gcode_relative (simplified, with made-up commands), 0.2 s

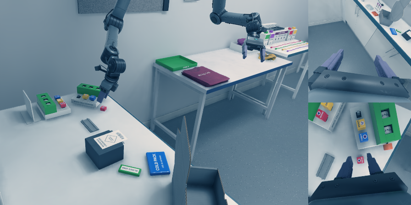R 326 -469 999, -19 -34 -92, -86 50 0, 44. L 347 367 1219, 73 -28 -63, -28 -95 10, 94. Base. Camera 1454 -532 1613, -83 26 -49, 25 96 8

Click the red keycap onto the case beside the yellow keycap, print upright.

T1 G91 G1 X2.6 Y1.6 Z-13.0 A0.1 B0.0 C-0.4 S44.3
